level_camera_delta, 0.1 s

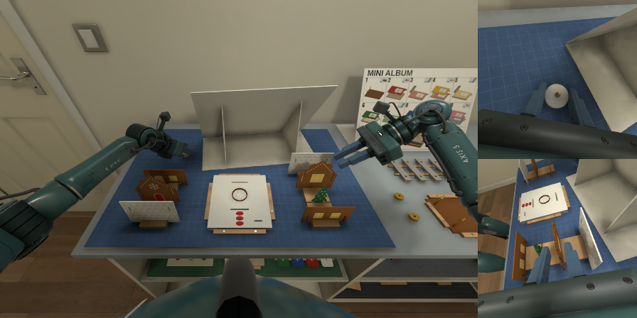R 280 367 391, -78 63 -2, 0 3 100, 24. L -201 472 557, 31 74 60, 89 -1 -46, 36. Base. Head 0 43. Camera 501, 0 68 73, 100 0 0

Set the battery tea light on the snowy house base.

R500500500 L506482494500500500490 B500500500 E501500
